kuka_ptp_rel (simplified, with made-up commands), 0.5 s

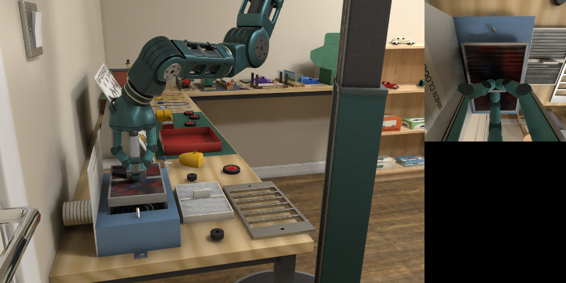R joints -63 25 71 -37 -80 -111, 349 387 109, 0 0 -100, -100 7 0, 3, tips 0 -7 152, 6 4 152, -12 7 153. Torso joints 809. Base. Camera 20 1047 401, 23 -92 -30, -97 -24 0

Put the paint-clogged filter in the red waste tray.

PTP_REL {A1 5.80, A2 -12.50, A3 26.16, A4 -3.03, A5 -17.98, A6 0.55}
GRIP(0.0)
SET_thumb({thumb_x 0.0, thumb_y 2.8, thumb_z -2.0})
SET_index({index_x -3.8, index_y -3.7, index_z -3.6})
SET_middle({middle_x 4.1, middle_y -2.6, middle_z -3.5})
